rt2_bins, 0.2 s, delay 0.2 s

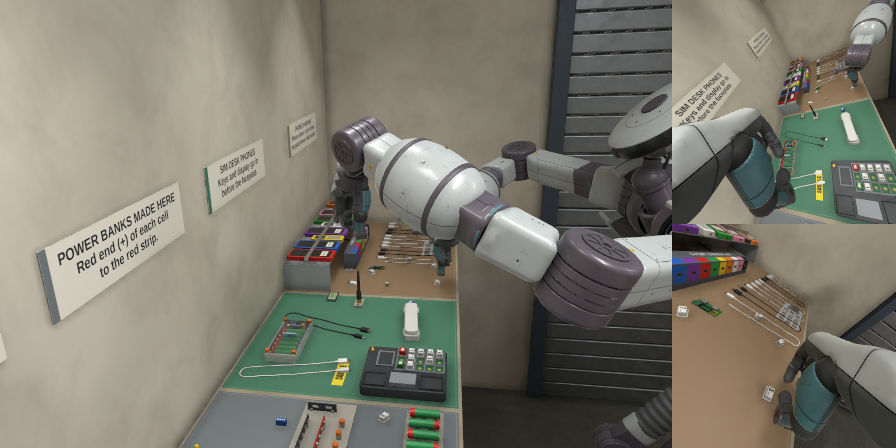R 614 -361 43, 0 0 -100, -6 -100 0, 6, tips 24 39 133, 26 77 135, 9 54 93. L 799 247 383, 0 0 -100, -50 87 0, 10, tips 24 -37 133, 26 -80 136, 9 -55 93. Base. Camera 599 1331 773, 20 -93 -31, -98 -20 -4

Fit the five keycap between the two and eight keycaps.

0 129 128 126 128 128 128 242 128 128 128 128 129 128 128 128 128 128 128 128 128 128 128 234 128 128 128 128 128 128 128 128 128 128 128 128
